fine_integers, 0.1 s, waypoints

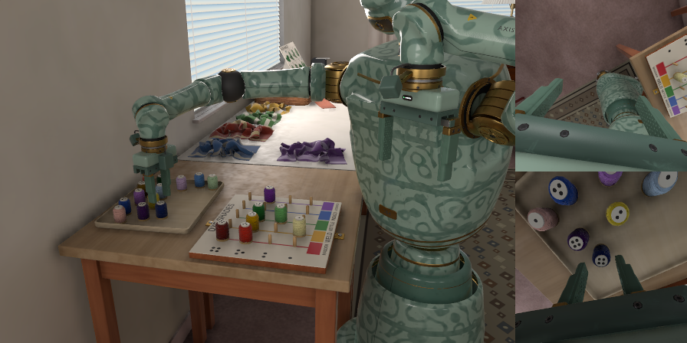R 641 -323 70, 0 0 -100, -88 -48 0, 42. L 406 271 276, 0 0 -100, 0 -100 0, 110. Base. Camera 968 746 524, -47 -81 -35, -86 51 -3
64138,-32279,6983,-27003,15984,-20,4243,40556,27088,27636,-31404,-38,38,11000,0,0,0

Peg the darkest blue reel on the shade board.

64185,-32337,3257,-27007,15996,-18,4243,40588,27138,27617,-31403,-40,32,11000,0,2,0
